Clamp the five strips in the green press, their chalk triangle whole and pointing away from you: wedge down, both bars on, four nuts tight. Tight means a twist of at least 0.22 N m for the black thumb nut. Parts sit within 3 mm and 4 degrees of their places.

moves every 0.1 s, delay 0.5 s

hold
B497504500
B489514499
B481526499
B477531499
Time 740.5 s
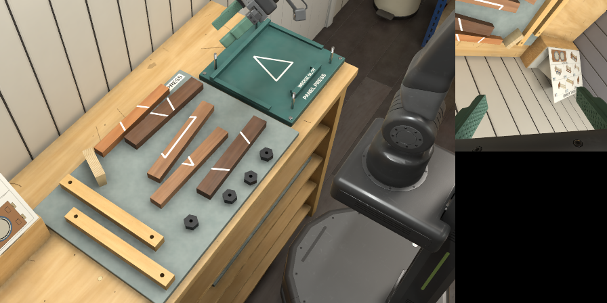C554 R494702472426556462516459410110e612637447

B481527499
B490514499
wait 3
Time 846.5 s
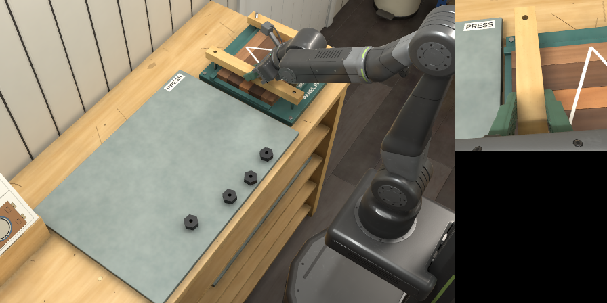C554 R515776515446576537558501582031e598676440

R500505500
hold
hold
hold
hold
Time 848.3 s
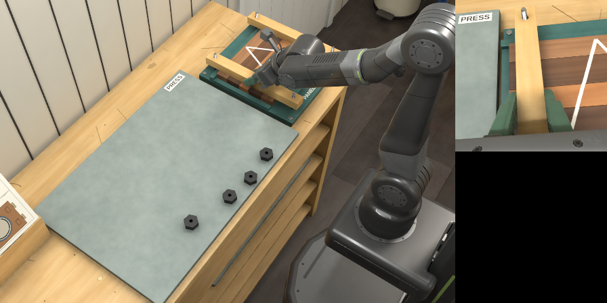C554 R515780515447576537558501582031e595677442

R501487499
R501474498500498500500
R502466492499492498500
R502468483498484495506
R501481471497472492500
R502495462497463489500
R504504457497457487500
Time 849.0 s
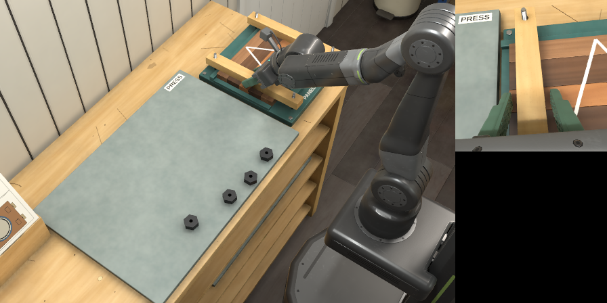C554 R515777515447576537558501582046e599676440

R506506454499453486500
R507507454502452485500
R509508455504452485500
R510508456506452486500
R509507458509451488500
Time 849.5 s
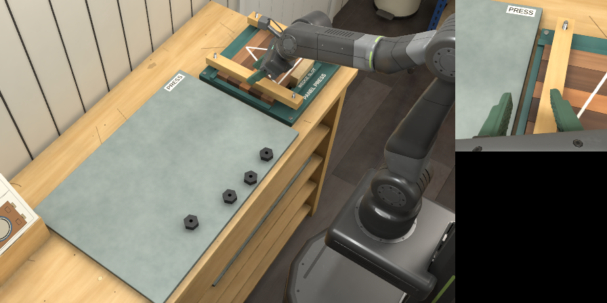C554 R516767501447584510516499599052e605676436

R509507460511452490500
R508507461512453492500
R507505464513454495500
R506505467512457497500
R505504474510466499500
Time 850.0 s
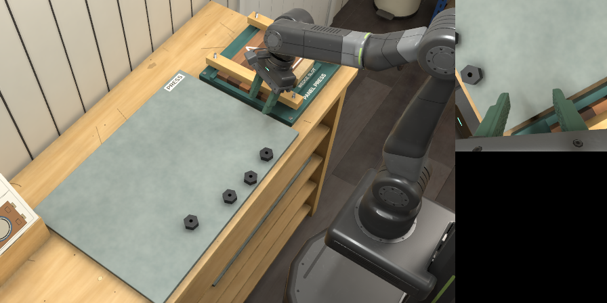C554 R520770478477595481434499575052e601676437

R503503481507476500500
R501501490504487500500
hold
hold
hold
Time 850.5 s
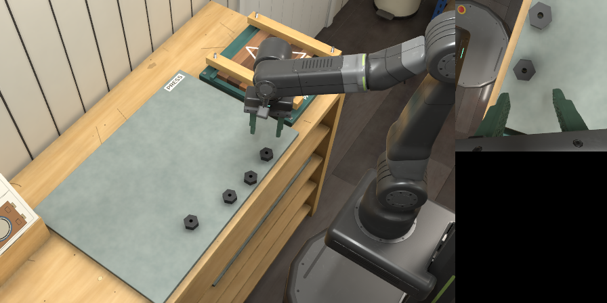C554 R523774458500600495400500501052e604676435

hold
hold
R501500501
hold
hold
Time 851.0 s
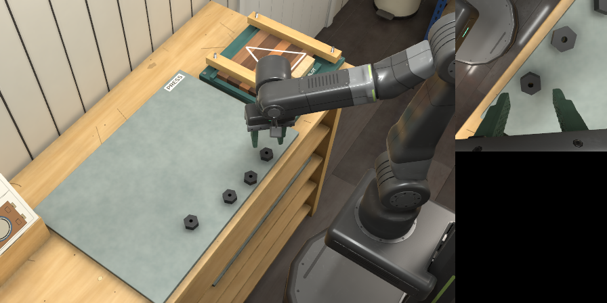C554 R524774455500600501401500484052e605676435

hold
R501509500
R501518500
R500523500
R500523500
R500521500
R501517500
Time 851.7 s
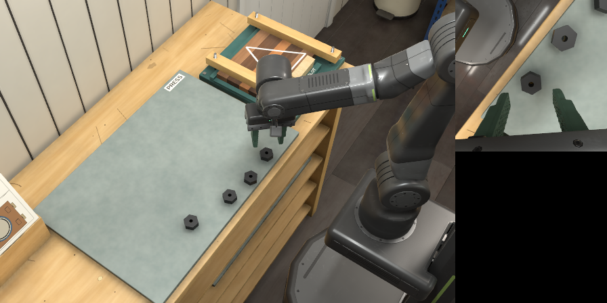C554 R524774455500600501401500485052e605676435

R501510500
hold
hold
R500500500500500500472
R500500500
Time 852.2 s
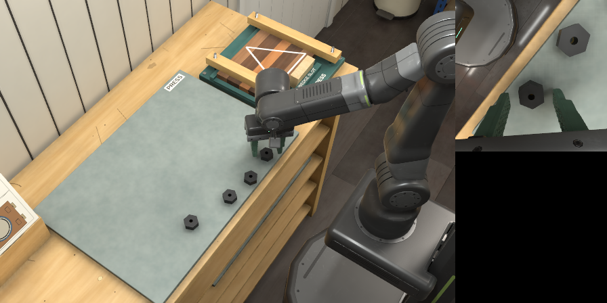C554 R524786455500600501401500485052e598676435

hold
hold
hold
hold
hold
hold
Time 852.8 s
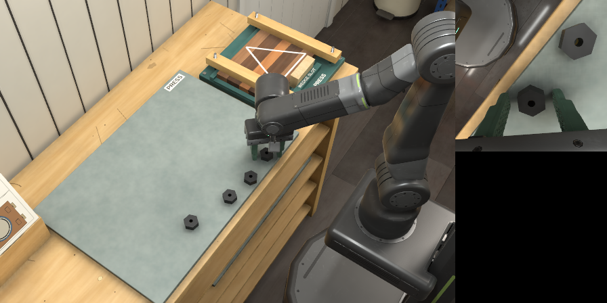C554 R524788455500600501401500485052e597676435

R500487500
R501473500
R502461501
R503457505
R510459517
R518467531
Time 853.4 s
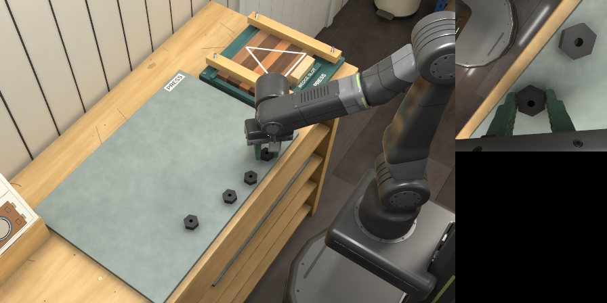C554 R524786455500600501401500485035e599676435

R526480544
R531493552500499500500
R533499556
R533501558
R534501558501499499500
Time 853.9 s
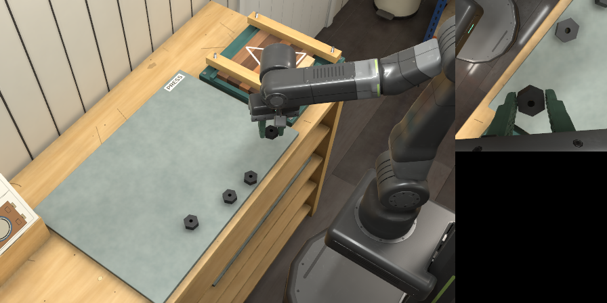C554 R528766462500600500401500485035e611676434

R534501558
R534501558
R533501558501499500500
R534501557
R534501557501499499500
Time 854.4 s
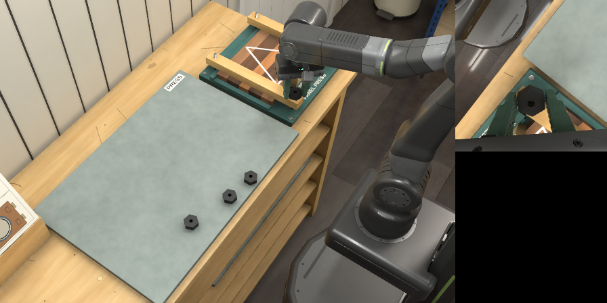C554 R545764491499600499401499483035e611676432

R532503556
R530506551
R522511538501499500500
R513515523
R506512510
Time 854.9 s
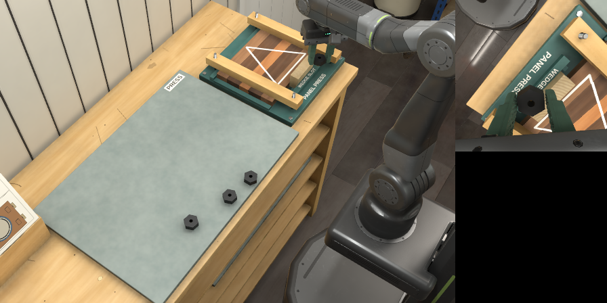C554 R563764521499600500402499482035e601676441

hold
hold
hold
hold
hold
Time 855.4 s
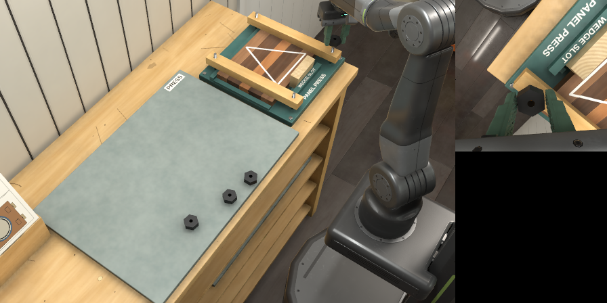C554 R573769538499600500402499481035e596678454

R499499499
hold
hold
R500500499
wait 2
R500502498
R499504498
R499505499
R500505500
R500505499
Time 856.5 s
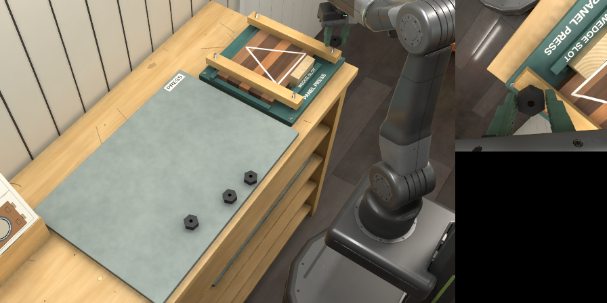C554 R573769538499600500402500481035e596678454

R500505499
R500506499
R500506499499500500500
R500504499
R500502498
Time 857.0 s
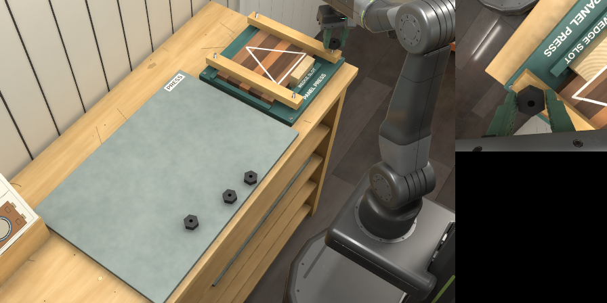C554 R573771538500600500402500481035e596678455

hold
hold
R500499499500500500500
hold
hold
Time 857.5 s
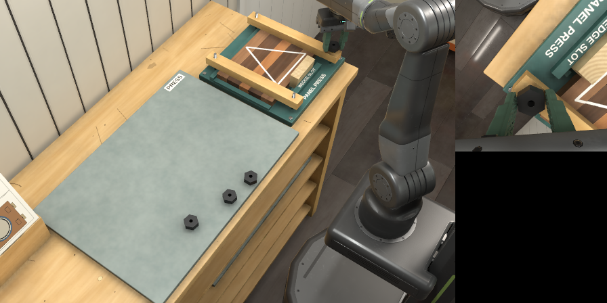C554 R573774538500600500402500481035e595678456

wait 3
R500500498500516500500
R500500498500534500500
R500500498500547500500
R499500498500553500500
R499500498500556500500
R499500498500557500500
R499500498500558500500
R499500498500558500500
R499500498500557501500
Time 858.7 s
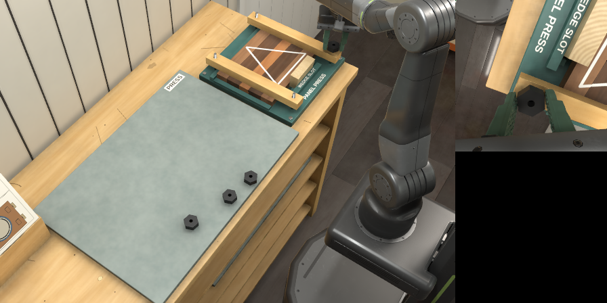C554 R573774538500600500405500532035e595678456

R499500498500557501500
R499500498500557500500
R499500498500557501500
R499500498500557501500
R499500498500557500500
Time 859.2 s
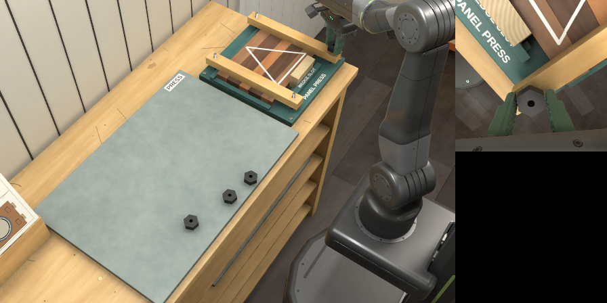C554 R573774538500600500480500598035e595678456

R499500498500557501500
R499500499500558501500
R499500499500558500500
R499500499500557501500
R499500499500557501500
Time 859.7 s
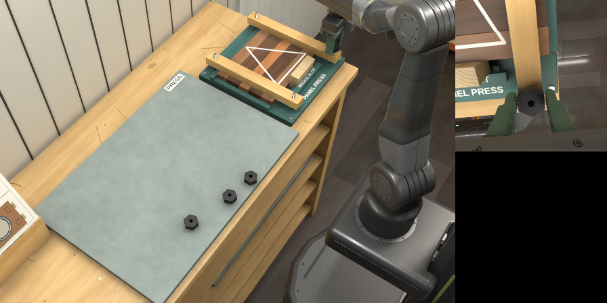C554 R573774538500600500574500567035e595678456

R499500498500557500500
R499500498500557501500
R499500498500557501500
R500500498500557500500
R500500498500557501500
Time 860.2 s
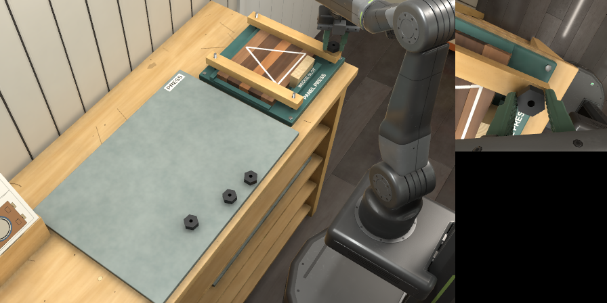C554 R573774538500600500595500470035e595678456

R500500498500557501500
R500500498500556500500
R500500498500553500500
R500500498500548500510
R500500498500536500508
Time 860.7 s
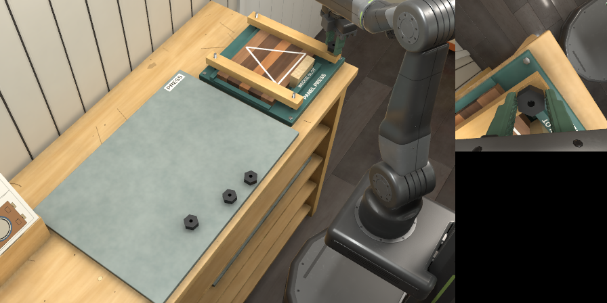C554 R573774538500600500522500402035e595678456

R500500498500521500500
R500500498500504500500
R500499498500489500500
R500499499500473500500
R500499500500461500500
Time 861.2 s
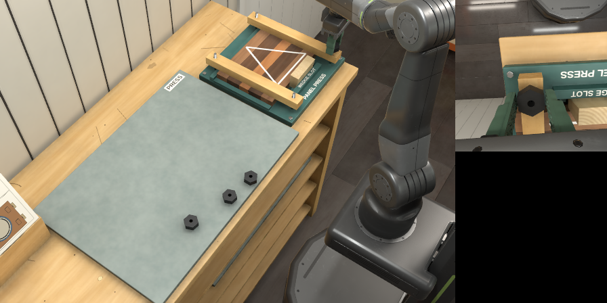C554 R573774538500600500434500425035e595678456

R500500500500452500500
R500500500500446500500
R500500499500444500500
R499499499500443501500
R500499499500443501500
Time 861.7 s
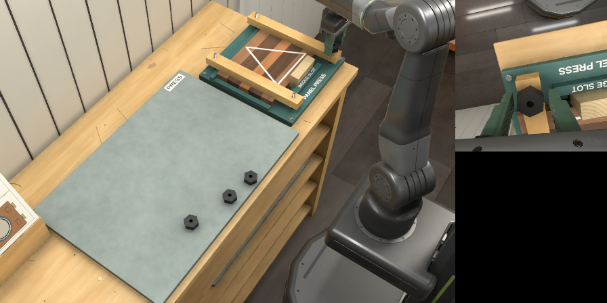C554 R573774538500600500446500416043e595678456

R500499499501444500500
R500500499501444500500
R500500499500443500500
R500500500500443500500
R500499500500443500500
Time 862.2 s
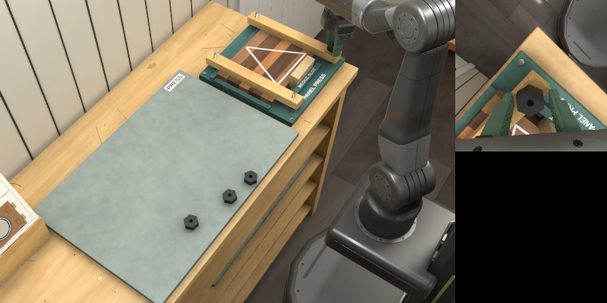C554 R573774538500600500542500409043e595678456

R500499499500443500500
R500500499500444500500
R500500499501444500500
R500499499501443500500
R500499499500443499500
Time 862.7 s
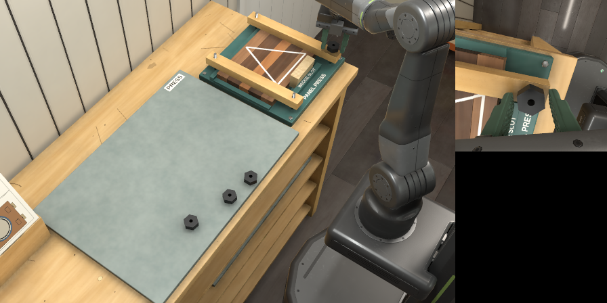C554 R573774538499600500599501490043e595678456

R500500499500443499500
R500500500500443500500
R500499499500444500500
R500499499500444500500
R500500499500443500500
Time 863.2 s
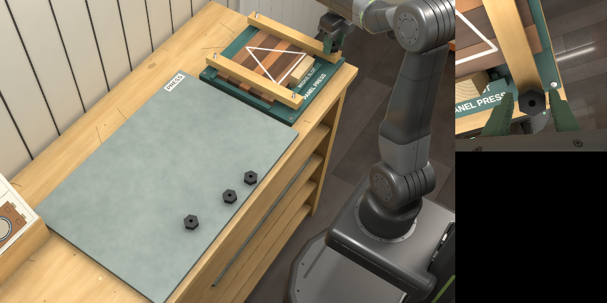C554 R573774538499600500559500581043e595678456

R501500500500443501500
R500500500500445501481
R500499499501452500500
R500499499501461500500
R500499499500477500500
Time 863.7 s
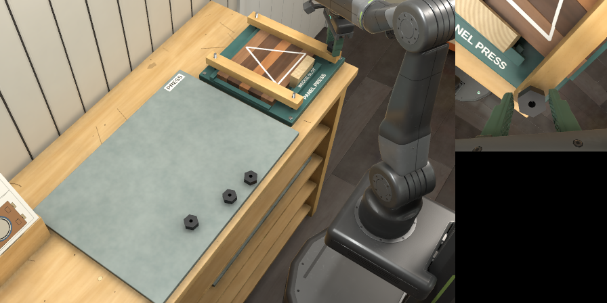C554 R573774538500600500460500592043e595678456

R500500499500492500500
hold
hold
hold
hold
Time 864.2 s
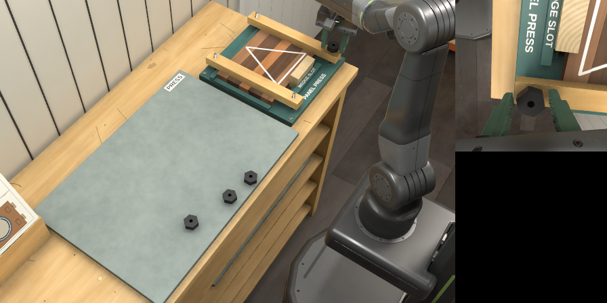C554 R573774538500600500404500530039e595678456

R500500499500515500500
R500500499500531500500
R500500499500544500500
R500500499500552500500
R500500499500556500500
R500500499500557500500
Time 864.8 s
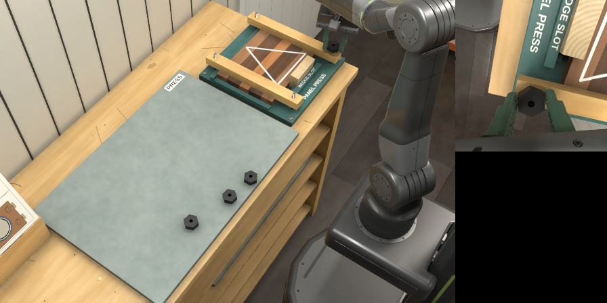C554 R573774538500600500406500535035e595678456

R500500499500557500500
R500500499500557500500
R500500498500557500500
R500500498500557500500
R500500498500557501500
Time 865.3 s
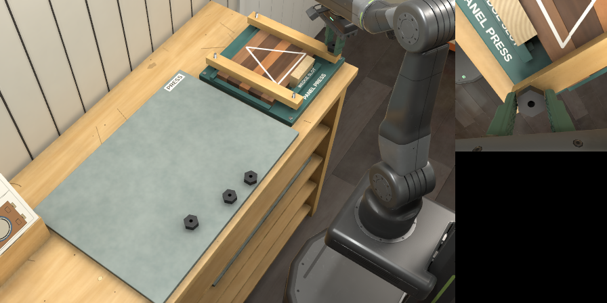C554 R573774538500600500472500596035e595678456

R500500498500557501500
R500500498500557500500
R500500498499556500500
R500500497500556501500
R500500497500557501500
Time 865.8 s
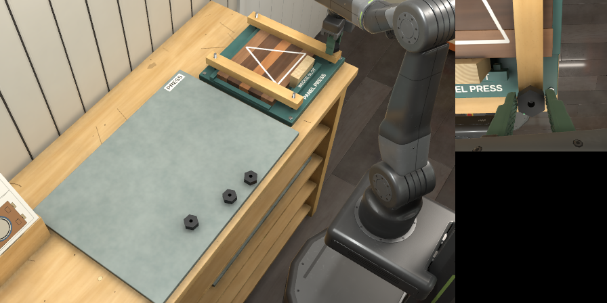C554 R573774538500600500569500572035e595678456

R499500497499557501500
R499500497500557501500
R499500497500557501500
R499500498500557501500
R499500498500557501500
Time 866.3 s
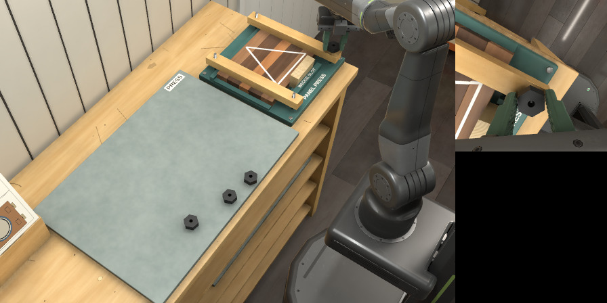C554 R573774538500600500597500477035e595678456

R499500498500557501500
R499500498500556501500
R498500498500555501500
R498500498500552501500
R498500499501546501510
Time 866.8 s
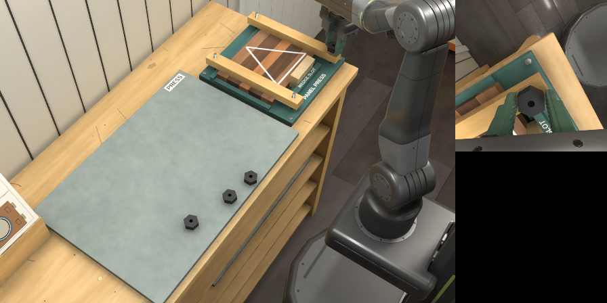C554 R573774538501600500529500404035e595678456

R499500499501533501508
R499500499500520501500
R499500499500504500500
R499500499501489500500
R499499499501474501500
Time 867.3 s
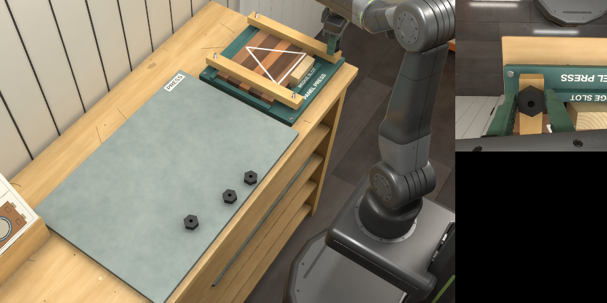C554 R573774538500600500438500421035e595678456

R500499499500462501500
R500499500500452500500
R500500500500447500500
R500500499500444500500
R500500499500443500500
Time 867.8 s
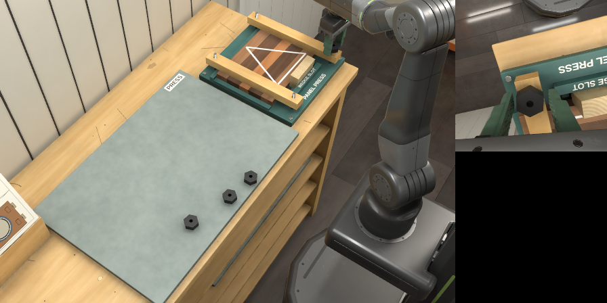C554 R573774538500600500440500420043e595678456

R500499499500443500500
R500499499500444500500
R500499499501444500500
R500500499501443500500
R500500499500443500500
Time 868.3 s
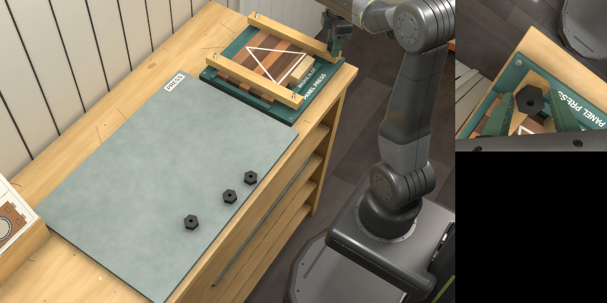C554 R573774538500600500531500405043e595678456

R500500500500443500500
R500499500500443500500
R501499499500444500500
R500500499500444500500
R500500499500443500500
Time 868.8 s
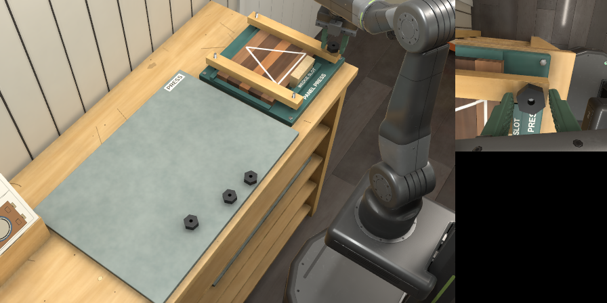C554 R573774538500600500598500479043e595678456

R500499499501443500500
R500499499501443500500
R500500499500443500500
R500500500500444499500
R500499500501444500500
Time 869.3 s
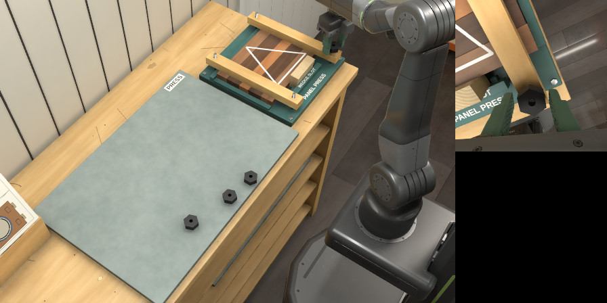C554 R573774538499600500568501574043e595678456

R500499499501443500500
R501500499500443500500
R500500499500445500481
R500499500500452500500
R500499499500462500500
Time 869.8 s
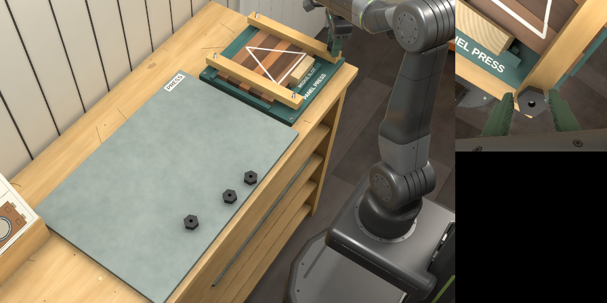C554 R573774538500600500471500596043e595678456

R500500499500478500500
hold
hold
hold
hold
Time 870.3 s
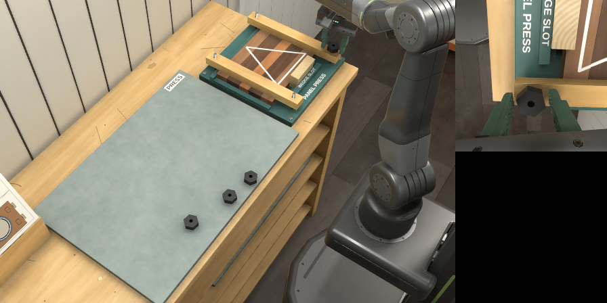C554 R573774538500600500406500535035e595678456

hold
R500500499500515500500
R500500499500531500500
R500500499500544500500
R500500499500551500500
R500500499500555500500
R500500499500557500500
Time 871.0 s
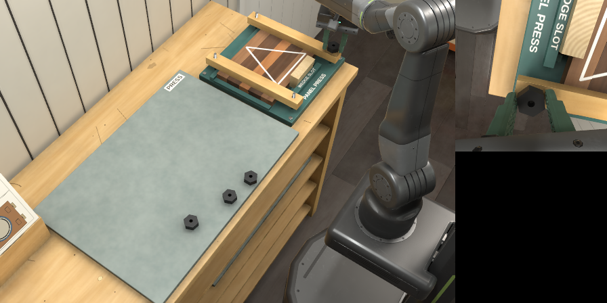C554 R573774538500600500407500536035e595678456

R500500499500557500500
R500500499500557500500
R500500498500557500500
R500500498500557500500
R500500498500557500500
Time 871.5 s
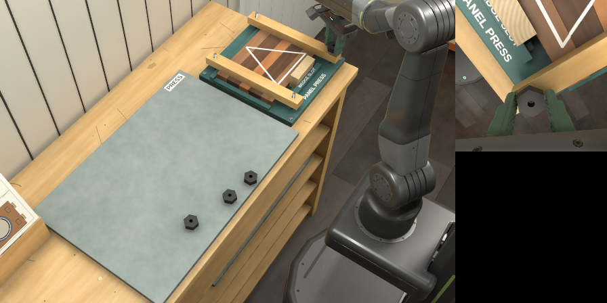C554 R573774538500600500473500596035e595678456

R500500498500557500500
R500500498500556500500
R500500498500556500500
R500500498500557500500
R500500498500557500500
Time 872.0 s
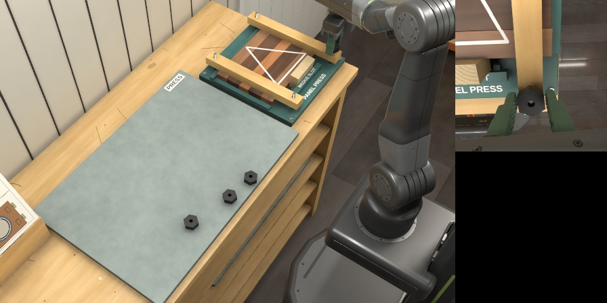C554 R573774538500600500570500572035e595678456

R499500498500557500500
R499500498500557500500
R499500498500557501500
R499500498500557501500
R499500498500557501500
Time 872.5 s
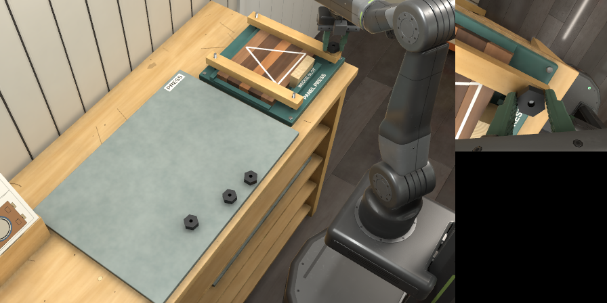C554 R573774538500600500597500476035e595678456

R499500498500556501500
R499500498500556501500
R499500498500556501500
R499500498500551501500
R499500499500544500510
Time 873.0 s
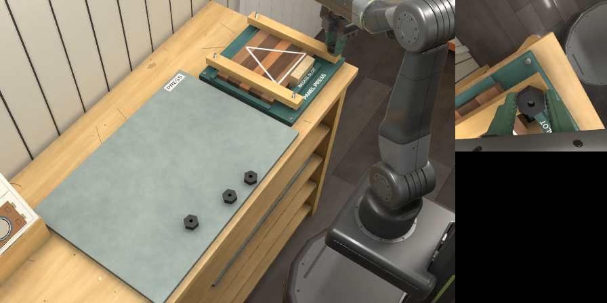C554 R573774538500600500528500404035e595678456

R499500499500533500508
R499500499500521501500
R499500499501504501500
R500499499501488500500
R500499499500472500500
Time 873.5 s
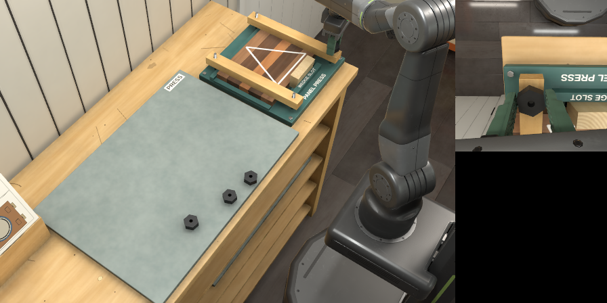C554 R573774538500600500438500421035e595679456

R500499500500459500500
R500500500500450500500
R500500499500446500500
R500500499500444500500
R500499499501443500500
